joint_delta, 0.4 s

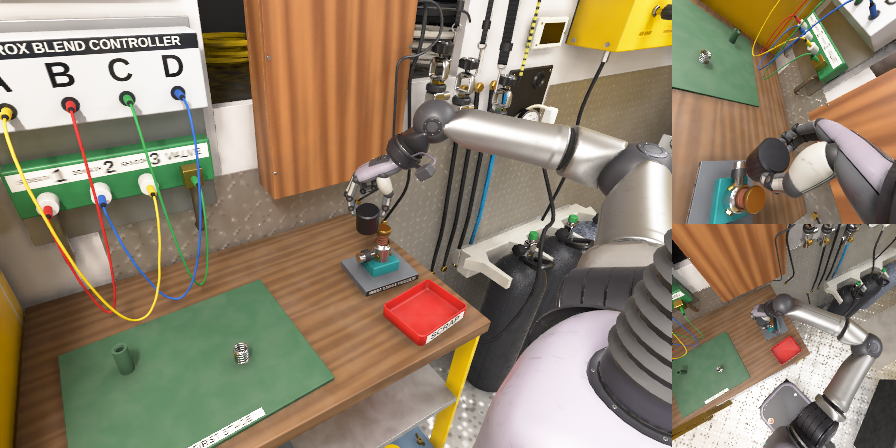R joints 149 80 39 108 -76 -59 -5, 479 -285 171, -1 -1 -100, 88 47 -1, 35, tips 12 14 104, 20 64 106, 5 60 105, -9 36 47. Torso joints 778. Base. Camera 96 239 553, 56 -63 -54, -74 -67 3

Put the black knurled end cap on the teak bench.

R402351456566344683814485t502521495i499487498m500493498r500500500 B500500500
